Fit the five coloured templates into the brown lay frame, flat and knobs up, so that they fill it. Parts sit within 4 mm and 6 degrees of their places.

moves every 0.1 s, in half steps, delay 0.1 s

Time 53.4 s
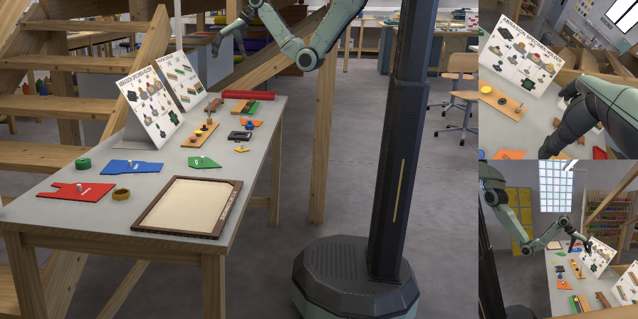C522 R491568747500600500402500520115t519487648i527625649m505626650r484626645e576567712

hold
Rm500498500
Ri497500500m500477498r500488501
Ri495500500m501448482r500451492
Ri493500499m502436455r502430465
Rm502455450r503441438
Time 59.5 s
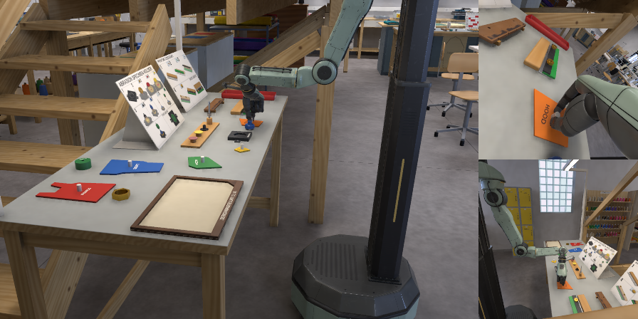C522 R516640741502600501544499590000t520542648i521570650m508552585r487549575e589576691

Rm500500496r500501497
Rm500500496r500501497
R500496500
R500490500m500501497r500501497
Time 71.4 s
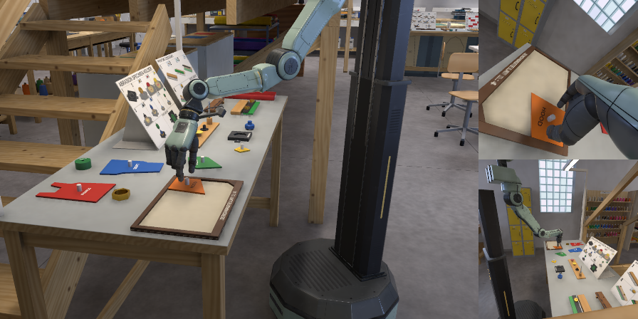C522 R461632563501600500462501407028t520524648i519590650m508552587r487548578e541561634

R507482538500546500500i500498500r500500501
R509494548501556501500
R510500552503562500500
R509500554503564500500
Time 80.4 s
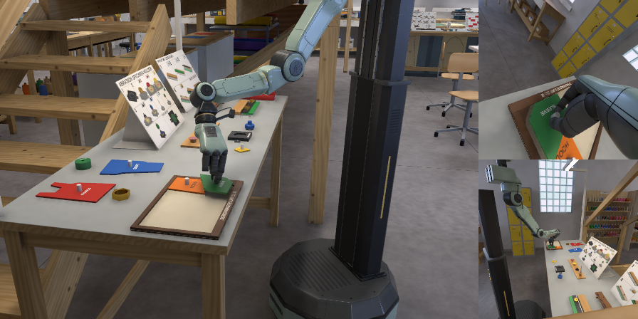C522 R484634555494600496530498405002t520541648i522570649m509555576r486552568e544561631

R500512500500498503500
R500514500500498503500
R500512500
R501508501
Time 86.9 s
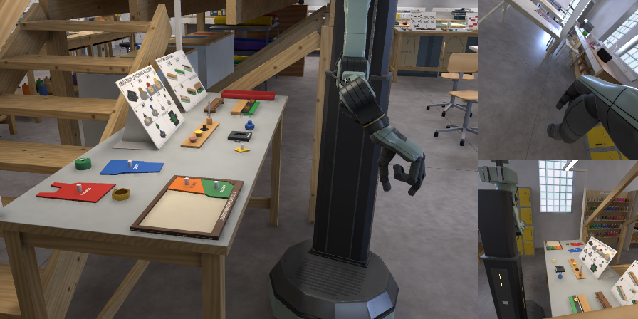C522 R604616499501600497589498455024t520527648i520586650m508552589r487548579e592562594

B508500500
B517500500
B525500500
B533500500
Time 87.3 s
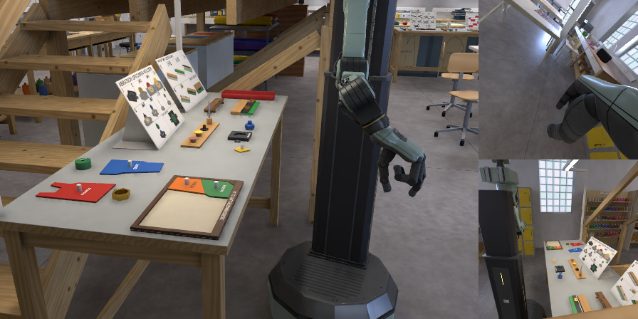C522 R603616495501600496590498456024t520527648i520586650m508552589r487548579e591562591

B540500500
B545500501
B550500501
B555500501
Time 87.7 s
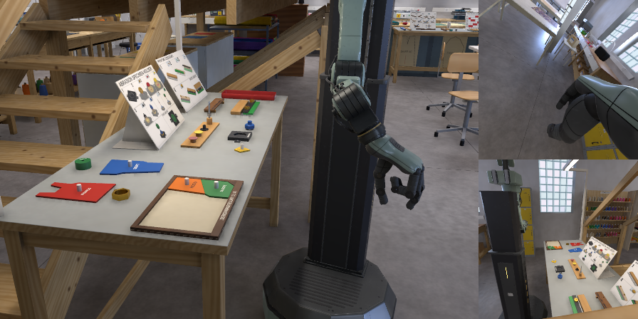C522 R595616478501600496590498456024t520527648i520586650m508552589r487548579e584562576

R500500497 B559500501
B560500501
B561500501
B561500501
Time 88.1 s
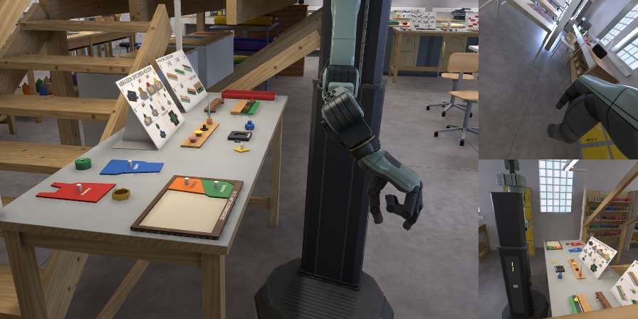C522 R585616454501600497590498456024t520527648i520586650m508552589r487548579e573562552

B560500502
B557500502
B554500501
B550500501
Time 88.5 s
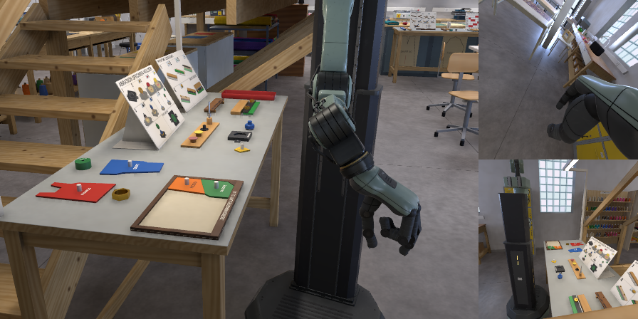C522 R575616430501600497590498457024t520527648i520586650m508552589r487548579e562562528

B544500501
B537500501
B529500500
B522500500
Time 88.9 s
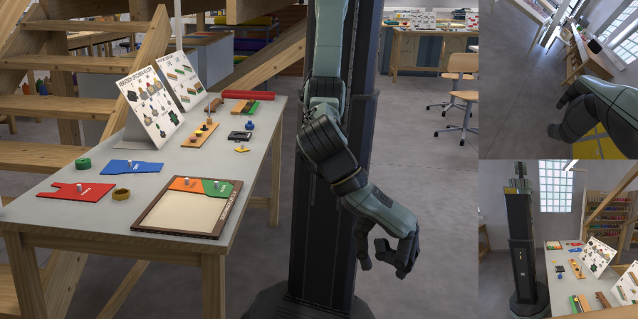C522 R568616413501600497590498457024t520527648i520586650m508552589r487548579e554562510

B514500500
B506500500
B501500497
B500500491
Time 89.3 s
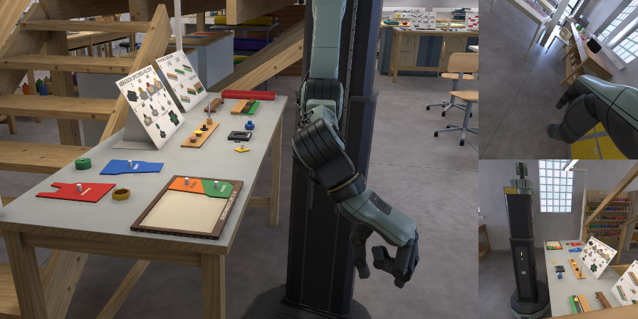C522 R566616409501600497590498457024t520527648i520586650m508552589r487548579e552562504

B500500483
B500500476
R496502499 B500500470
B500500464
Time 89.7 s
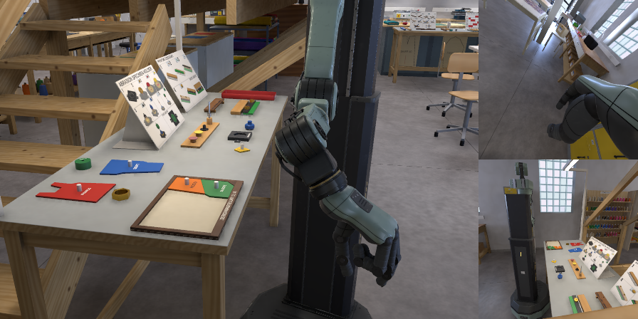C522 R558616410501600496588498453024t520527648i520586650m508552589r487548579e548562505

R499498501 B499500458
R499498501 B499500453
B500500448
B501500444
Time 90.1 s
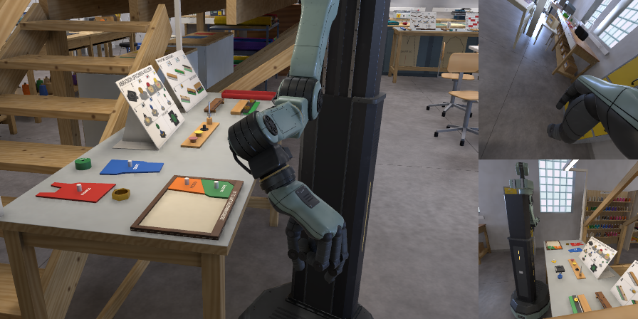C522 R533616414500600496580498441024t520527648i520586650m508552589r487548579e539562508

B500500440
B500500437
R500498503 B500500435
R500498503 B500500434
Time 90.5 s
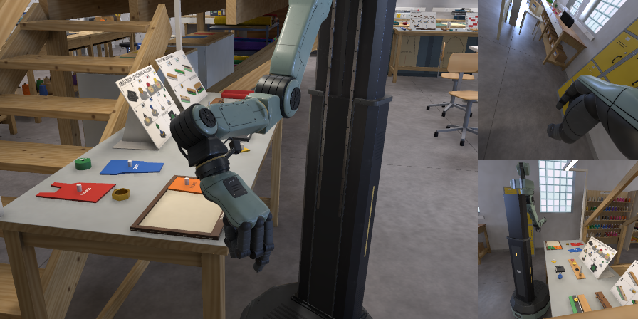C522 R506616422500600497570498428024t520527648i520586650m508552589r487548579e526562515

B500500433
B500500433
B500500433
B500500435
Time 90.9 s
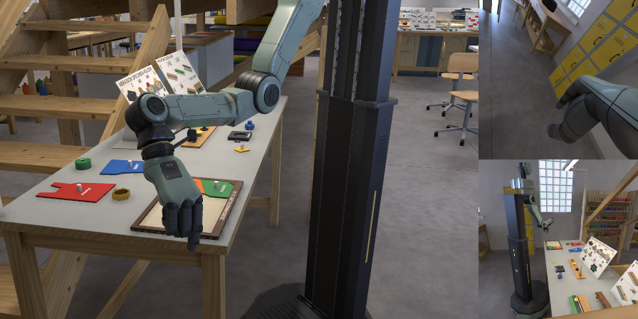C522 R475616439499600497553498415024t520527648i520586650m508552589r487548579e514562526

B500500437
B500500440
B500500443
B500500448
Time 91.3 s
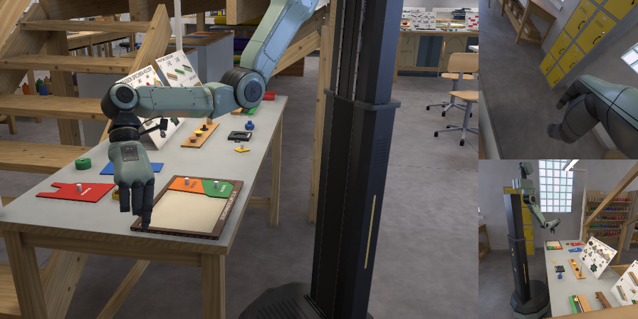C522 R446616463498600497534497406024t520527648i520586650m508552589r487548579e504562539

B500500453
R501500499 B500500458
B500500463
B500500469
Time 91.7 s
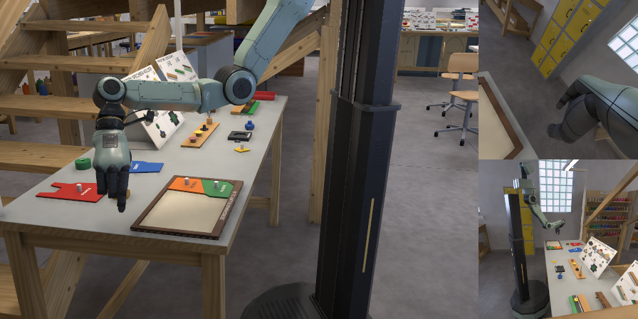C522 R431616482498600497520497402024t520527648i520586650m508552589r487548579e499562549

B500500476
R501500499 B500500482
R503500497 B500500489
hold
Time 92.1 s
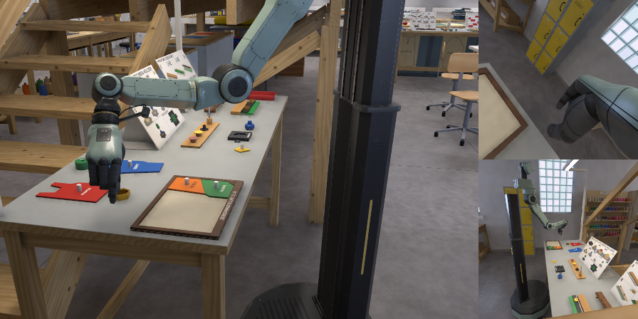C522 R425616491498600497514497401024t520527648i520586650m508552589r487548579e497562555

hold
B500500500
R496500504500502500500
R492500511500506500500
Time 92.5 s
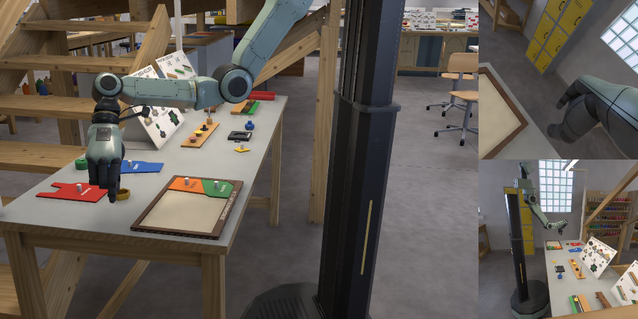C522 R425616492498600497513498401024t520527648i520586650m508552589r487548579e496562555

R479500530500518500500
R462500550500530497500
R446502570500544497500
R432506587500554497500
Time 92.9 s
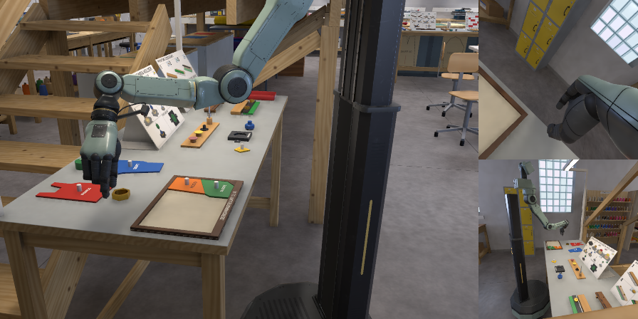C522 R418616500499600498495497400024t520527648i520586650m508552589r487548579e497563558

R426510598501558499500
R425512600500560500500
R423516598501562501500
R423518598503562500500
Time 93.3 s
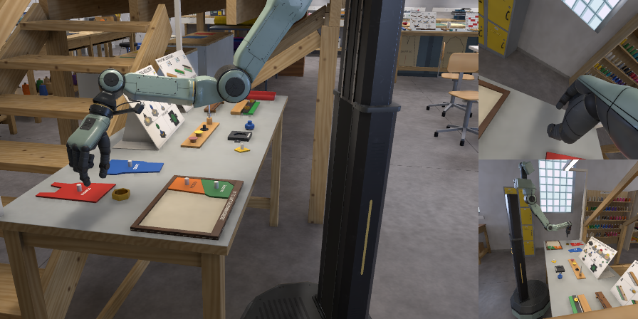C522 R402619522500600498452498412024t520527648i520586650m508552589r487548579e497564567

R425520597503560500500
R426522595503560500500
R434522584503552500500
R446522570503544503500
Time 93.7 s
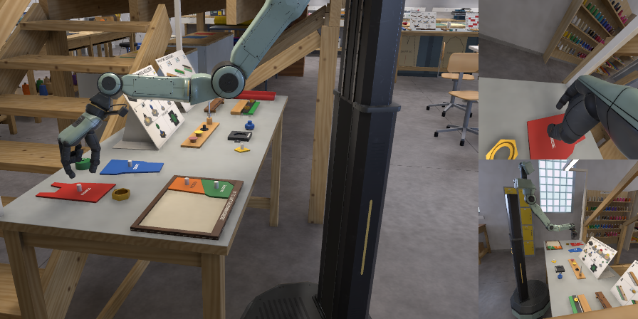C522 R387623540501600499421500438024t520527648i520586650m508552589r487548579e493562572

R464526546503530503500
R480532526503516503500
R490528510503508503500
R499522501
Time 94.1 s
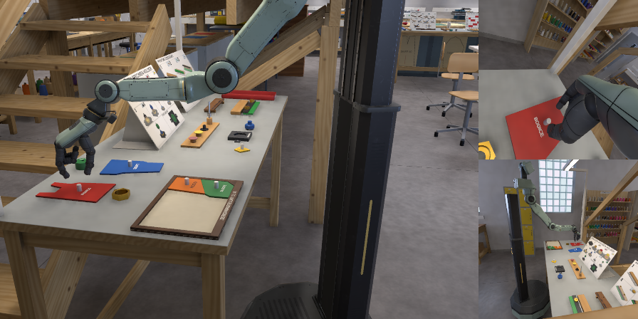C522 R379630552501600499409500459024t520527648i520586650m508552589r487548579e489559574

R501512499
hold
R501500499500500500500
hold
R500500500
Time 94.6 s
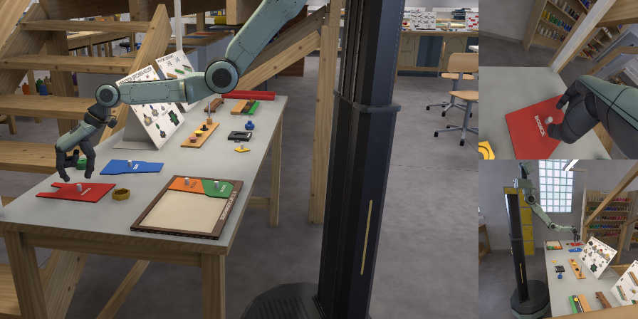C522 R378632552500600500408500460024t520527648i520586650m508552589r487548579e489559574

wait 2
R500512500t500503500i500495500
R500526500t500506500i501492500
R500532500t500509500i501489500
R497530500t500510500i501489500
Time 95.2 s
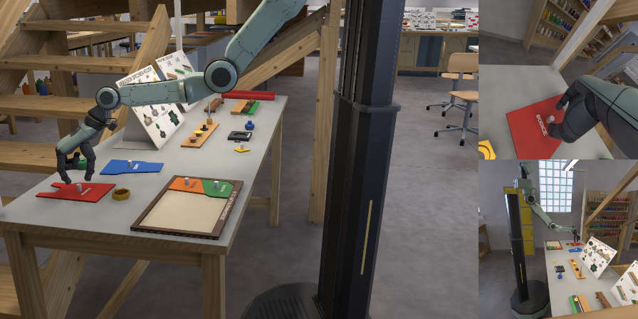C522 R379634552500600500408500460021t520528648i520584650m508552589r487548579e488558574

R499522499t500510500i501494500
R500514500t500509500i501494500
Rt500499500i500496499
Rt500501499i500493498m500500497r500501498
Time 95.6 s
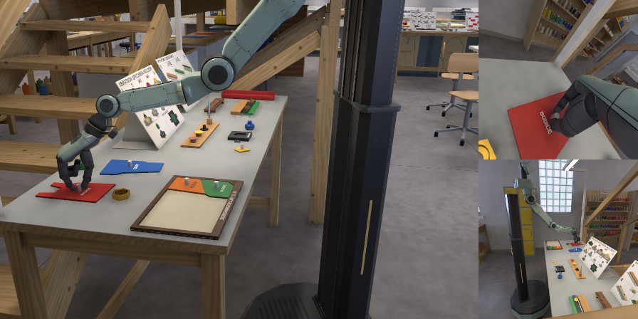C522 R378640552500600500408500460002t520541649i522572651m508552590r487548579e486557573

Rt500505497i501490496m500500496r500500496
Rt501508497i501493497
R500500500t501510497i501492498m500500496r500500497
Rm500500496r500500497
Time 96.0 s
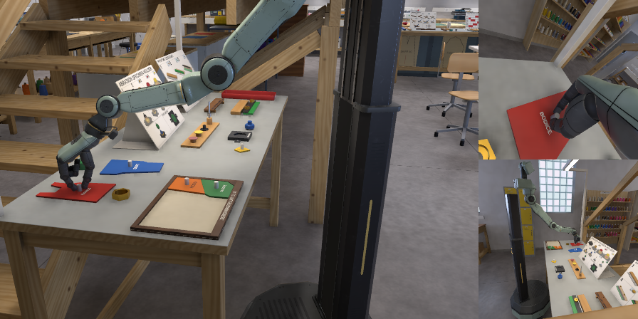C522 R378640552500600500408500460002t520539648i522568649m508553586r487549577e486557574

Rt501509498m500500496r500500497
Rm500500496r500501497
Rm500500496r500501497
hold
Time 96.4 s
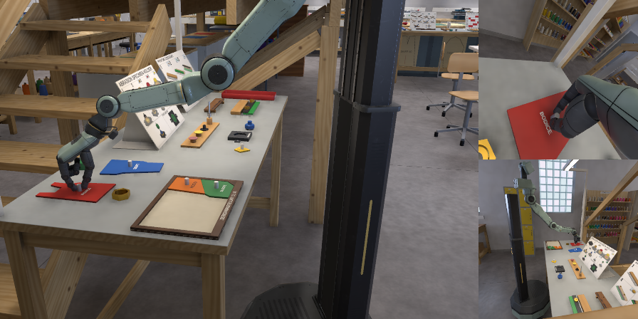C522 R378640552500600500408500460001t520540648i522568650m508553581r487549572e486557574

R500496500m500500497r500501497
R500490500
R500480500m500501498r500501498
R501474501
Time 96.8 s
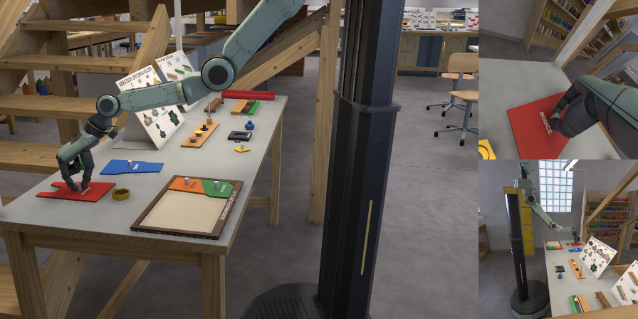C522 R378640552500600500408500460001t520540648i522568650m508553578r487550569e486557574

R501474501m500501499r500501499
R500478500
R499484499
R499492499
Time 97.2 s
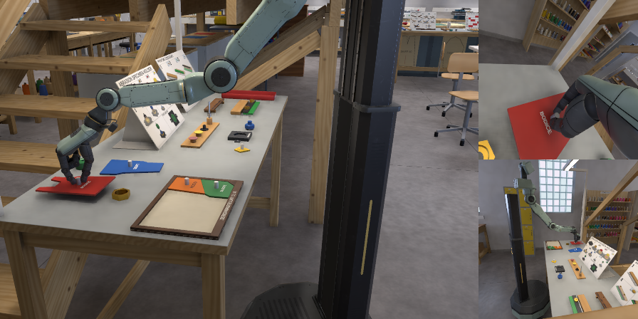C522 R378634552500600500408500460002t520540648i522568650m508554576r486551568e488559574

hold
R500498500
hold
hold
R500490500
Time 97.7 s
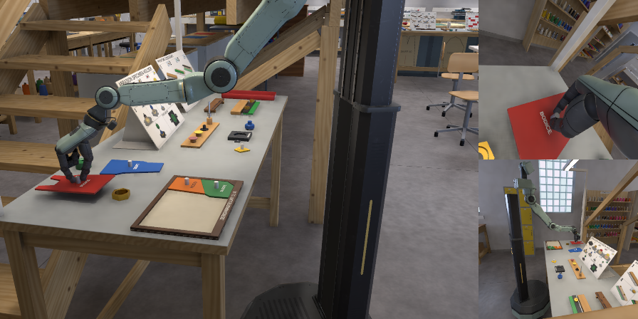C522 R378633552500600500408500460002t520540648i522568650m508554576r486551568e488559574

R501478499
R510466496
R525460488
R549470475
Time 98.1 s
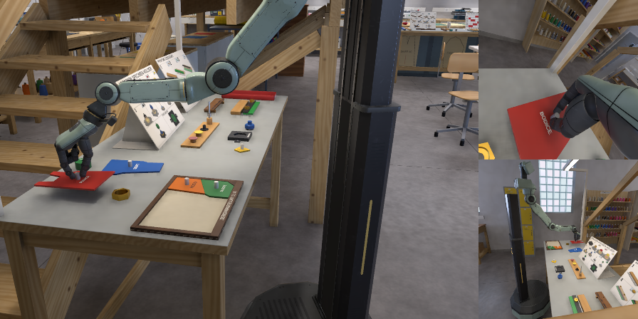C522 R379629552500600500408500460002t520540648i522568650m508554576r486551568e490560574

R573488463500498500500
R594498452501498501500
R607500445500500503500
R615502442
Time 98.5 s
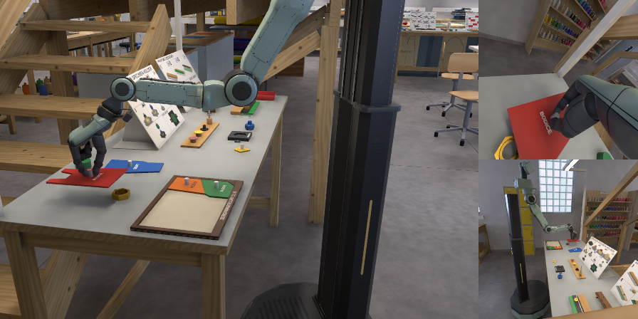C522 R394625544498600500409499459002t520540648i522568650m508554576r486551568e506570572

R618502439500498500500
R618500439499498501500
R618502439499498501500
R621502439
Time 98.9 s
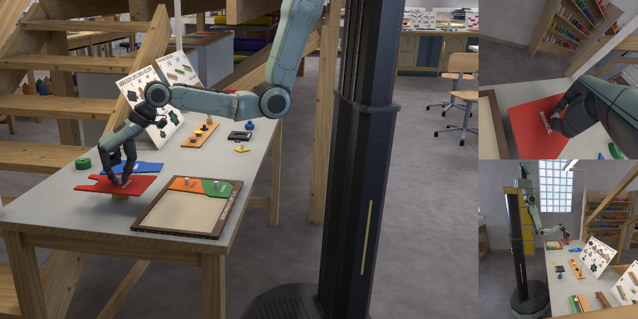C522 R419625531496600500409496459002t520540648i522568650m508554576r486551568e529578571

R620500438500498500500
R618502439499498501500
R615502442499498501500
R603504450
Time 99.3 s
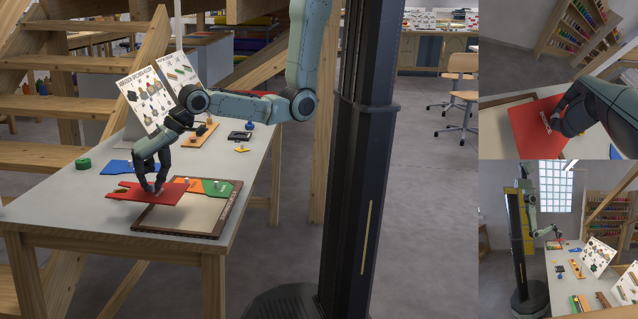C522 R445625518494600500409494458002t520540648i522568650m508554576r486551568e549581576

R584510457500498500500
R558528470
R531542483
R513540493
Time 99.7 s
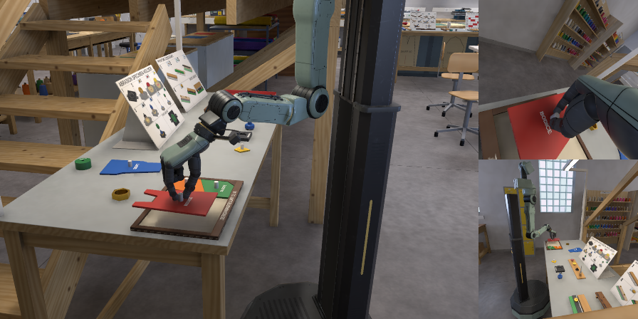C522 R464628509492600500410493457002t520540648i522568650m508554576r486551568e557580583

R504528499
R501512501
R500502500
hold
